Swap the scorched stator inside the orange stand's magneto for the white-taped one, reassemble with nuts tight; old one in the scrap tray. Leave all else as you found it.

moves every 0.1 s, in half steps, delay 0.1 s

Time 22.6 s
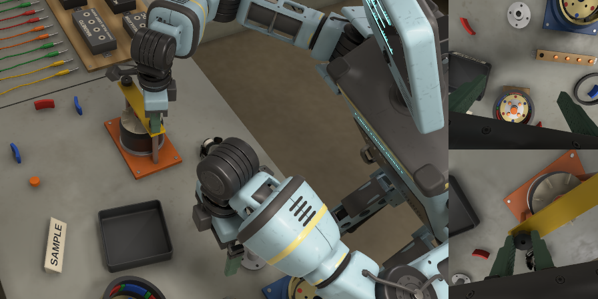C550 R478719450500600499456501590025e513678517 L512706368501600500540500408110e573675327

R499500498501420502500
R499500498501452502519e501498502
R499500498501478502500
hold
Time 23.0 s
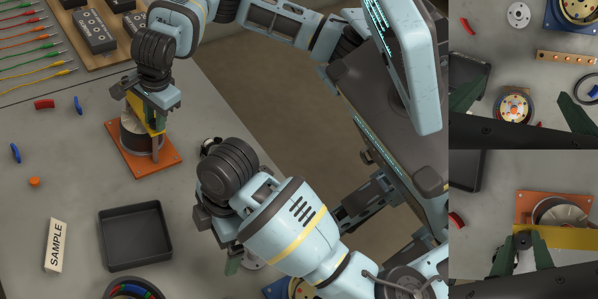C550 R478719450500600500424500565039e512678517 L512705368500600500540500408110e573674327

hold
hold
hold
hold
R501500502500508500500
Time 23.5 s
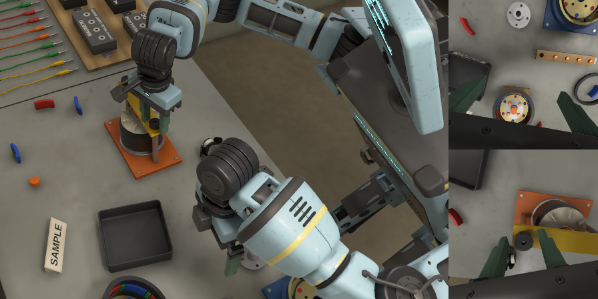C550 R478719450500600500423500564044e512678517 L512705367500600500540500408110e573675327

R501500502500548500500
R501500502500590500500
R500500500500608500500e503490501
R498500501498614501500
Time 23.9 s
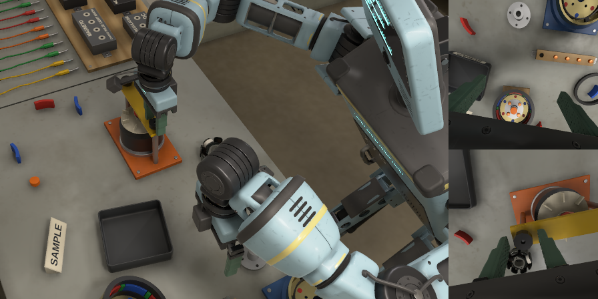C550 R478720450500600500469500595044e513678517 L512705367500600500540500408110e573675327

R500500500498614501500
R500500500500614500500e501490497
R500500500500614500500
R500498500501614502500
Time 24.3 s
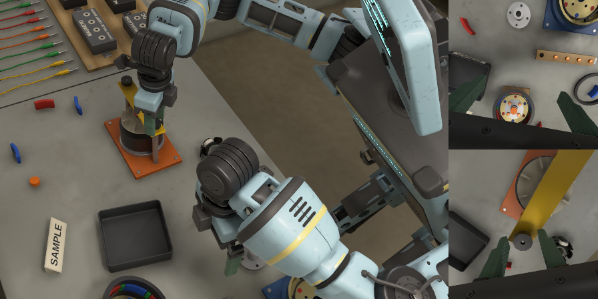C550 R478719450500600500552500586044e513676517 L512705367500600500540500408110e573675327

R500500500500614500500
R500502500498614501500e502494503
R500500500498612501500
R500500500498612501500e502488499
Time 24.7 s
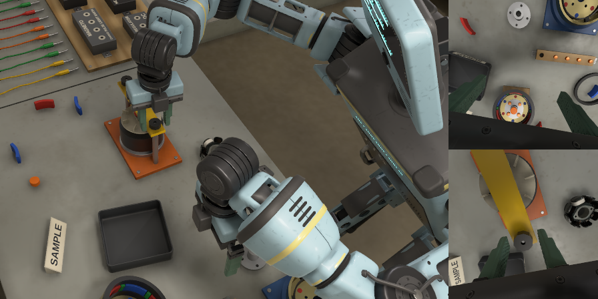C550 R478719450499600500598501518044e513675517 L512705368500600500540500408110e573674327

R500502500500614500500
R500498500500614500500
R500498500498614501500e501490497
R500500500498614501500
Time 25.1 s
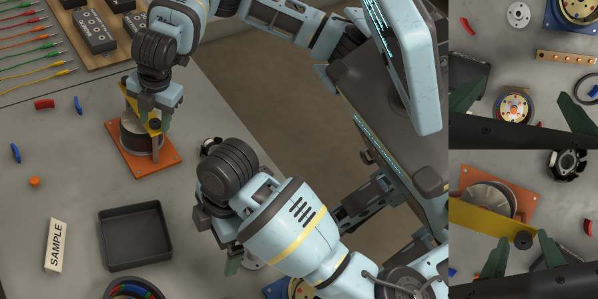C550 R478720450500600500578500437044e513674517 L512705367500600500540500408110e573675327

R500500500498614501500
R500500500500614500500
R500500500500614500500e502490499
R500500500498614501500
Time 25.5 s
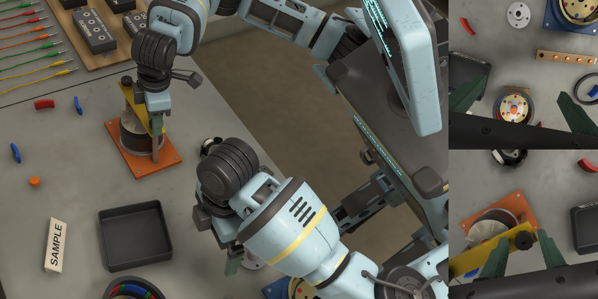C550 R478719450500600500503500400044e514672517 L512705367500600500540500408110e573675327

R500500500498614501500
R501502502498614501500e502490499
R500500500500614500500
R500498500500614500500
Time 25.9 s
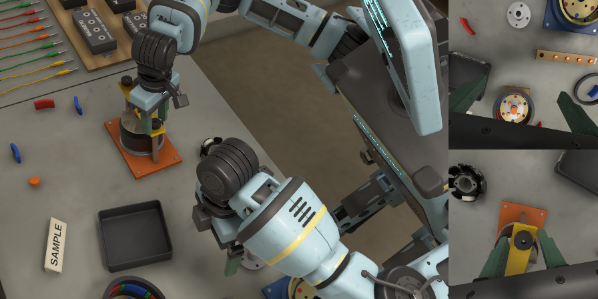C550 R478719450500600500420500441044e514671517 L512705367500600500540500408110e573675327

R500500500498610501500e504488502
R500500500499588503500
R500500500501560502460
R500502500500530500460
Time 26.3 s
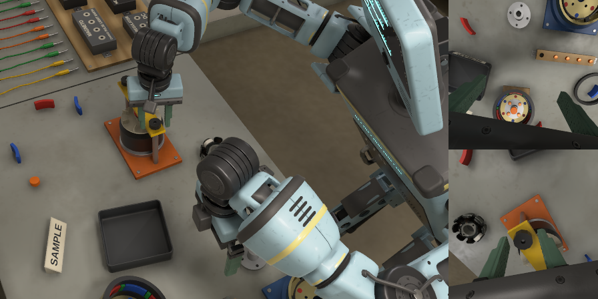C550 R478719450499600500400499491044e514669517 L512705368500600500540500408110e573675327

R498500501500510500460
R500500500500502500470
R500500500500496500500
R500500500500460500500
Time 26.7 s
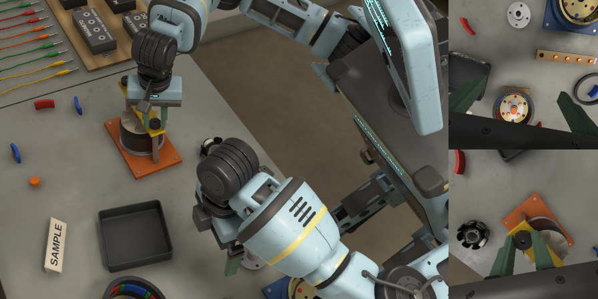C550 R478720450500600500400500495025e514669517 L512705367500600500540500408110e573675327

R500500500500416500500
R500500500502394499500e499508503
R500500500502388499500
R500500500502386499500e498502497
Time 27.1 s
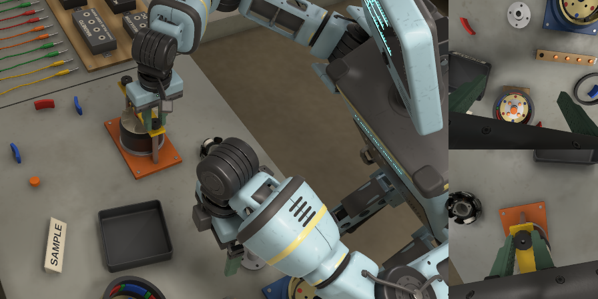C550 R478720450499600499436499423025e514671518 L512705368500600500540500408110e573675327

R500500500503386498500
R501500502503386498500
R501500502503386498500
R501500502503386498500e498504497
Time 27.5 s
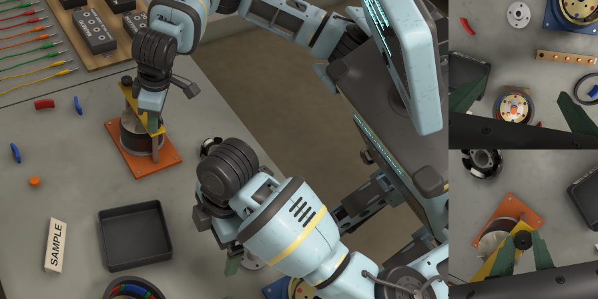C550 R478719450499600499516499401025e514673518 L512705367500600500540500408110e573675327

R501500502504386500500
R501500502504386500500
R501500502504386500500e499504498
R501500502504386500500
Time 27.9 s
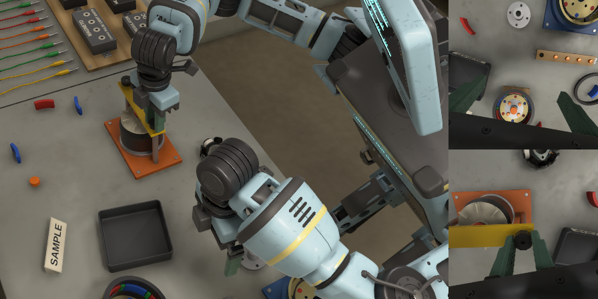C550 R478719450500600499585499447025e513674518 L512705367500600500540500408110e573675327

R501498502504386500500e499502498
R501498502503386501500
R501498502503388501500e500502500
R499498503503386501500
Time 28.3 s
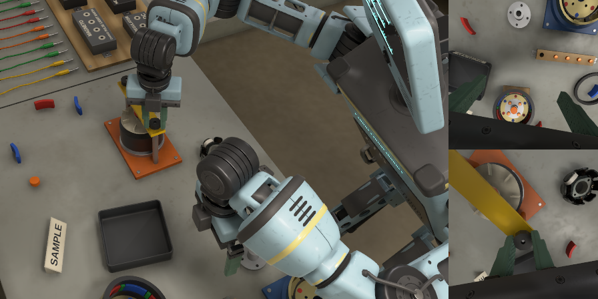C550 R478719450500600499598500520025e513676517 L512706367500600500540500408110e573674327

R499498503503386501500
R499498503503388501500e500502500
R499498503503388501500
R498498501503386501500e501496497
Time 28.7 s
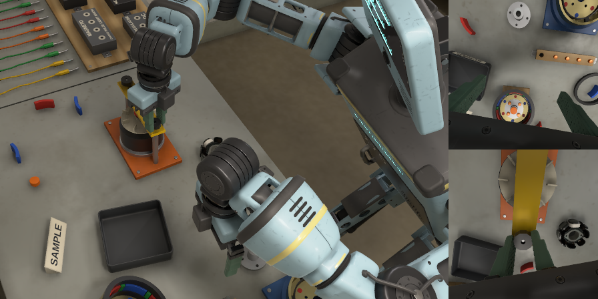C550 R478719450501600499550500587025e513677517 L512705367500600500540500408110e573674327

R498498501501386502500
R498498501501386502500
R498498501501386502500e498500497
R498498501501388502500
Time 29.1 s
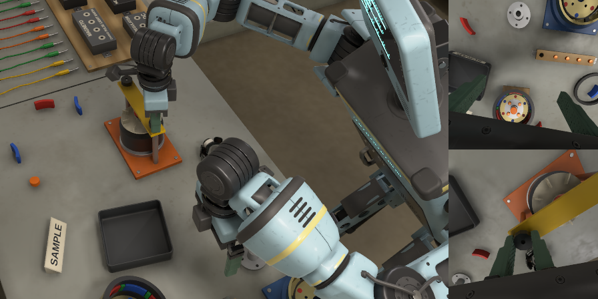C550 R478719450501600500467501594025e513678517 L512705368500600500540500408110e573675327

R498498501501404502500
R500498500501436502519
R500498500501464502500
R500500500501486502500
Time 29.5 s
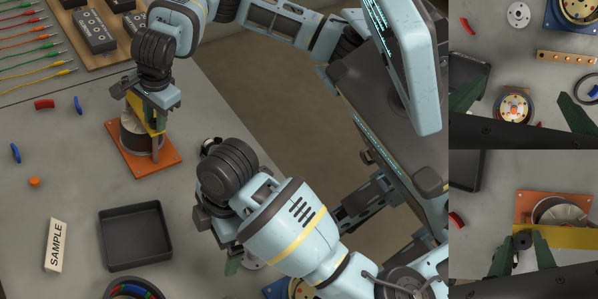C550 R478719451500600500424500565043e512679517 L512705368500600500540500408110e573675327

hold
hold
hold
R499500498
R499500498500508500500
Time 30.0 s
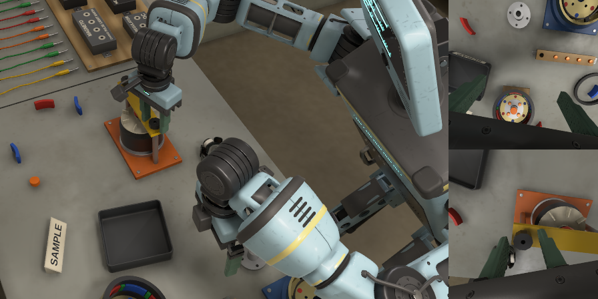C550 R478719450500600500423500564044e512679517 L512705367500600500540500408110e573675327

R499500498500548500500e502490499
R500500500500590500500
R500498500498608501500
R500500500498610501500
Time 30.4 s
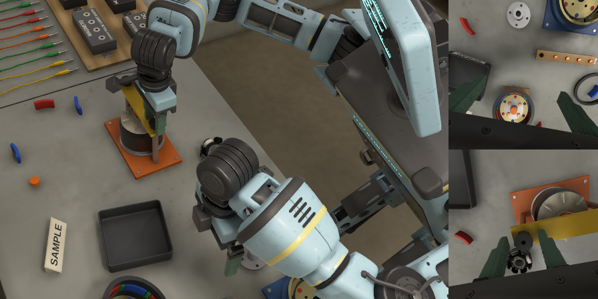C550 R478719450500600500479500598044e513678517 L512705367500600500540500408110e573675327

R500500500498612501500e502494503
R500500500500614500500
R500500500500614500500e501488497
R500502500500612500500
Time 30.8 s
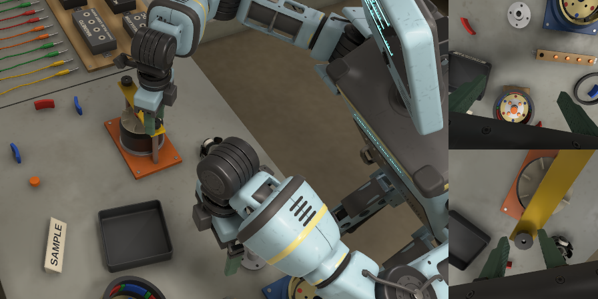C550 R478719450500600500550500586044e513676517 L512705367500600500540500408110e573675327

R498498501499614503500
R500500500498612501500e502496503
R500500500500612500500
R500500500500614500500e502490499
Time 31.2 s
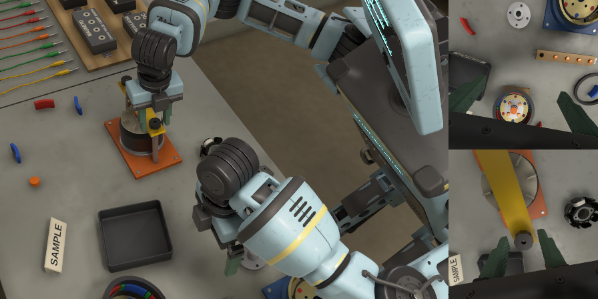C550 R478719450500600500598500519044e513675517 L512705368500600500540500408110e573674327

R500502500498612501500
R501498502498612501500
R501498502500614500500e501490497
R500500500500614500500
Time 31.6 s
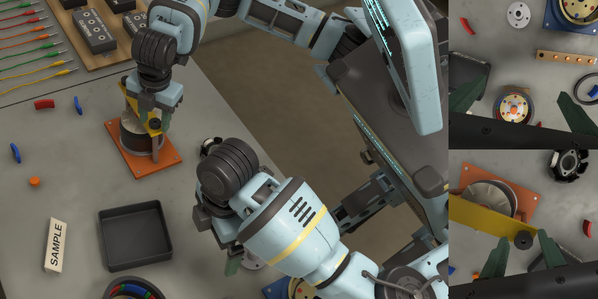C550 R478719450500600500572500431044e513674517 L512705368500600500540500408110e573675327

R499500498498612501500
R500502500498612501500e502490499
R500500500498612501500
R500498500498614501500
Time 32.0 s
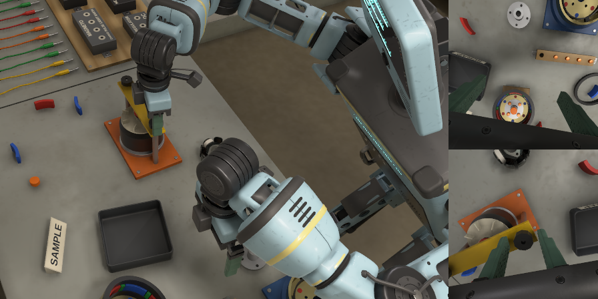C550 R478719450500600500496500400044e514672517 L512705367500600500540500408110e573675327

R500500500500612500500
R500500500500608500500e502490499
R500500500500578500500
R500500500498548501460
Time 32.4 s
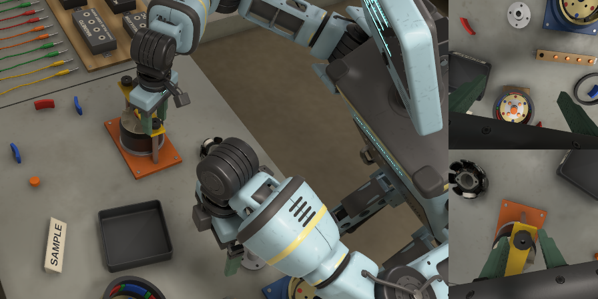C550 R478719450500600500434500425041e514671517 L512705367500600500540500408110e573674327

R500502500500522500460
R500500500500506500466
hold
R500498500500492500500
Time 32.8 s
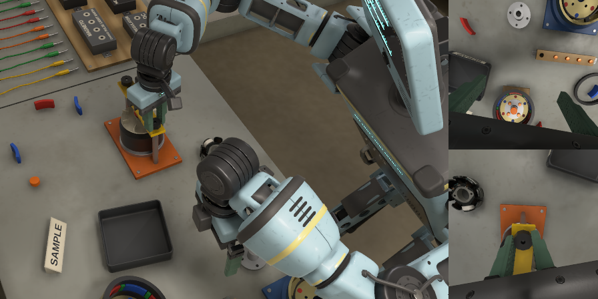C550 R478719450500600500430500429025e514671517 L512705367500600500540500408110e573675327

R500498500500452500500
R500498500500408500500e500500500
R500498500502388499500
R500498500502384499500
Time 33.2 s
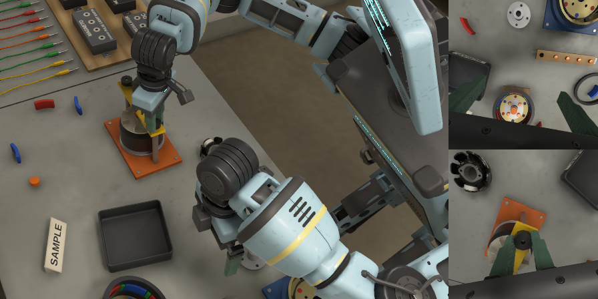C550 R478719450500600500490500401025e514672517 L512705367500600500540500408110e573675327

R500498500502384499500
R500498500502386499500e499502498
R500498500502384499500
R500498500502386499500
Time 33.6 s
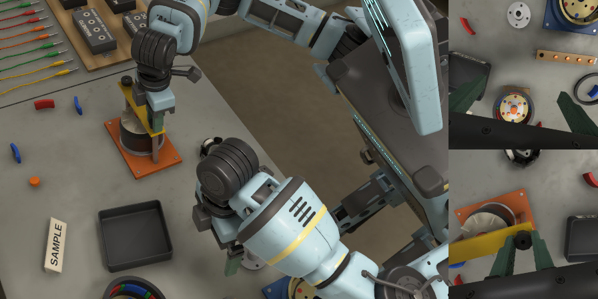C550 R478719450500600499569500428025e513673517 L512705367500600500540500408110e573675327

R500498500503384501500e497504495
R500498500503386501500
R498498501503386501500
R498498501503384501500e498504497
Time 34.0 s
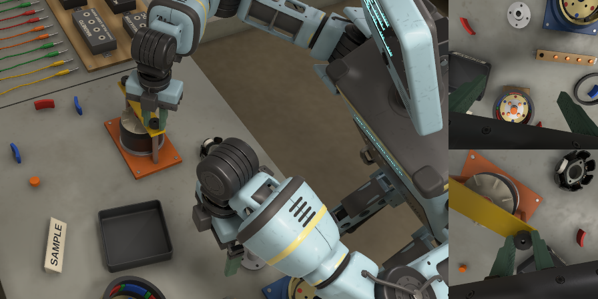C550 R478719450500600499600500495025e513676517 L512705367500600500540500408110e573675327

R498498501503384501500
R498498501503386501500e499500498
R498498501503386501500
R498498501504386502500
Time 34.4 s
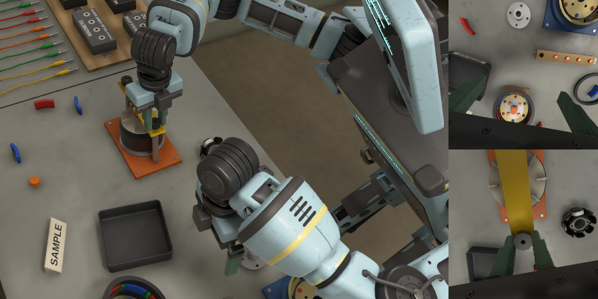C550 R478719450501600499568500573025e513676517 L512705368500600500540500408110e573674327

R498498501504384502500e500498496
R498498501503384501500
R498496501503384501500
R497494499503390501500
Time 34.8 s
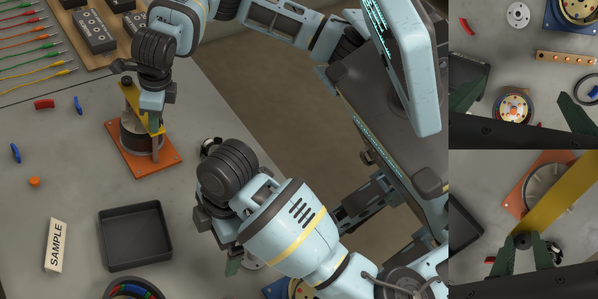C550 R478719450500600499488501599025e513678517 L512705367500600500540500408110e573675327

R497492499501420502500e499492494
R499494498501454502500e501494502
R498496501500480500500
R500500500500492500500
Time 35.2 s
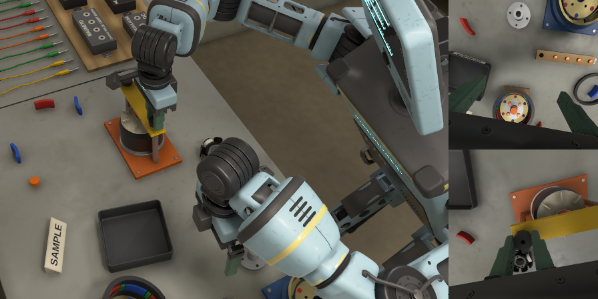C550 R478717450500600500449500586025e513677517 L512705368500600500540500408110e573674327

hold
hold
R500484500500516500500
R501470497500532500500
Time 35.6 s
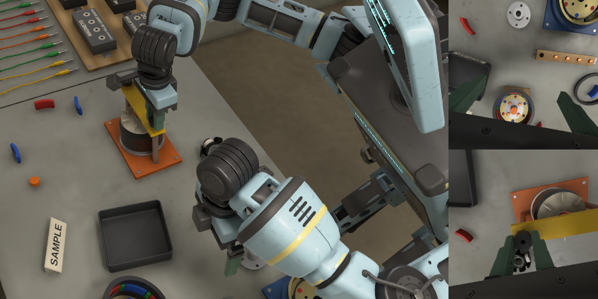C550 R478716450500600500452500588025e513677517 L512705367500600500540500408110e573674327

R507468489500544500500
R516476479500556500500e500480488
R526500466500572500500e499482487
R538528454500584500500e495494480
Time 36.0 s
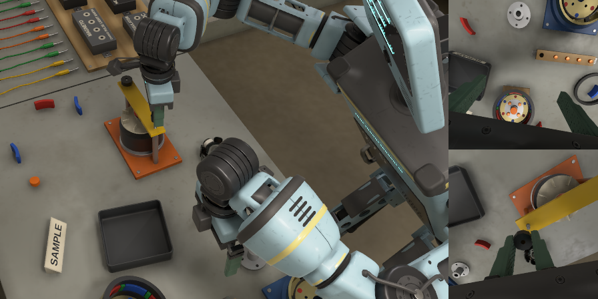C550 R481712446500600500493500600025e512673514 L512705368500600500540500408110e573674327

R540548450498590501500e492508479
R536558458498594501500e492512479
R531566463498598501500
R527576468497600499500
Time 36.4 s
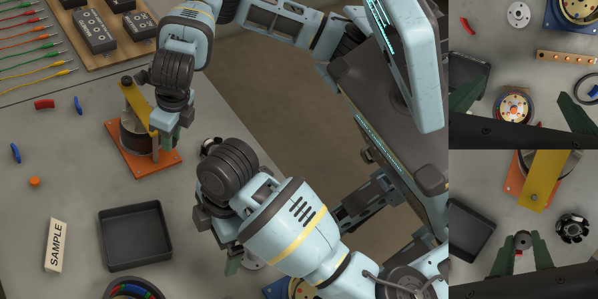C550 R489724436499600501559500581025e511675509 L512705367500600500540500408110e573674327

R523582472497604499500e493526483
R517588481500608500500
R512590486500608500500
R509582492498596501500
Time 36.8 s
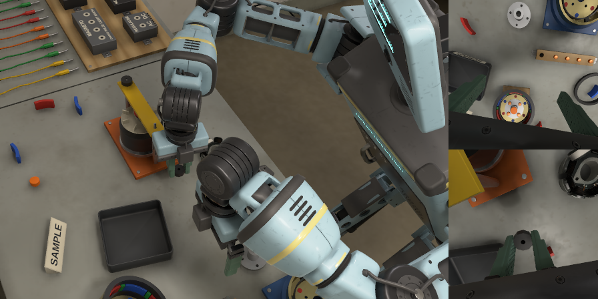C550 R493743432500600501599500514025e509683506 L512705367500600500540500408110e573674327

R504566495498578501500e498524497
R501544497498548501500
R500528500500520500500
R500514500
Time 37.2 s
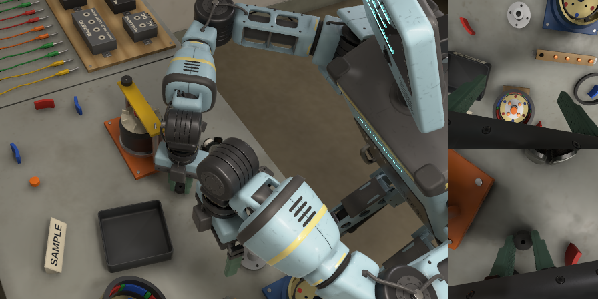C550 R493754431500600500597500475025e509687505 L512705367500600500540500408110e573674327

hold
hold
R500500500
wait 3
R500500500500500500519 L512500500
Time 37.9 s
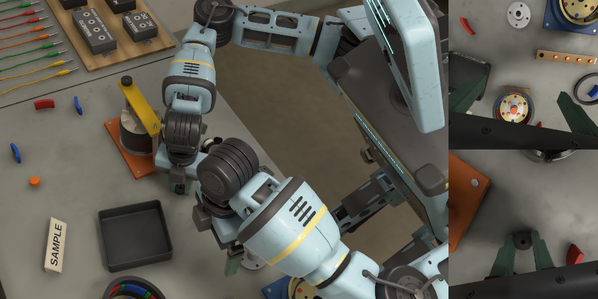C550 R493754431500600500597500476025e508687505 L512705368500600500540500408110e573674327

R500498500500502500500 L525500499e515488482
R500488500500508500500 L546500496e532478464
R501472502500518500500 L564498494e547468454
R499446503500538500500 L574498496501500502500e555464451
